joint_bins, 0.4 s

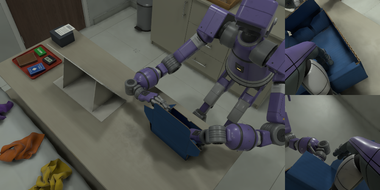R joints 61 21 -8 64 121 -91 -85, 527 -105 113, 1 88 -48, 0 48 88, 96, tips 16 -12 123, 21 106 124, 4 106 126, -12 107 121. L joints 73 31 -43 92 73 -84 -46, 506 95 21, 0 10 -99, -6 99 10, 71, tips 15 -4 125, 21 -93 125, 4 -88 125, -12 -90 122. Torso joints 389. Base. Camera 1121 340 1121, -45 -45 -77, -73 69 3

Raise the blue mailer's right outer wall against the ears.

127 122 133 120 136 124 122 255 128 128 128 128 128 128 128 128 128 128 128 128 128 128 128 128 128 128 128 187 128 128 128 128 133 128 128 126 128 128 128 128 128 128 128 128
